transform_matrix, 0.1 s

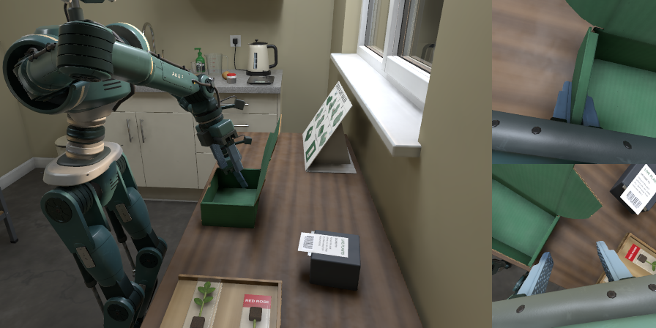R 469 -169 226, 33 2 -94, 67 -70 22, 64. L 466 122 23, 45 -1 -89, -1 -100 0, 9. Base. Camera 619 -1022 618, -12 90 -41, 99 12 -2
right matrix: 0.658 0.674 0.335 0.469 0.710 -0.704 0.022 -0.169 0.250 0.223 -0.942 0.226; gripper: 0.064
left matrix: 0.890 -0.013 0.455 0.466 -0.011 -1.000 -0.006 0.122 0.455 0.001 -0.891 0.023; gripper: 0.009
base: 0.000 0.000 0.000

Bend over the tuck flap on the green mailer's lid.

right matrix: 0.549 0.774 0.316 0.488 0.813 -0.582 0.012 -0.169 0.193 0.250 -0.949 0.241
left matrix: 0.883 -0.012 0.469 0.467 -0.010 -1.000 -0.008 0.124 0.469 0.002 -0.883 0.020; gripper: 0.005
